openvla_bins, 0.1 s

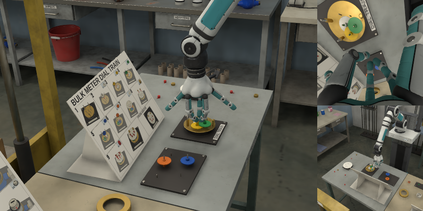R 136 36 1472, 10 90 43, -18 44 -88, 15, tips 0 -15 146, 113 -37 129, 9 13 147, -9 13 147, -111 -36 131. Base. Camera 852, -4 -88 -47

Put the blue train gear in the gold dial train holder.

122 136 115 130 132 133 24 128 128 128 128 128 128 128 128 128 128 128 128 128 128 128 128 128 128
